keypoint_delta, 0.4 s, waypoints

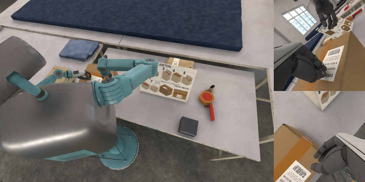R -332 812 585, -69 67 29, 64 74 -20, 13, tips 15 33 125, 21 61 125, 4 61 126. L -486 867 635, 35 93 15, -86 38 -35, 0, tips 13 -39 124, 21 -48 125, 4 -51 126. Base. Camera 1850, -9 87 49, 99 11 0

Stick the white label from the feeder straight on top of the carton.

R500500500503504499497497501t500500500i500500501m500501500 L498513501500501500500501500t502487495i499506497m501505498
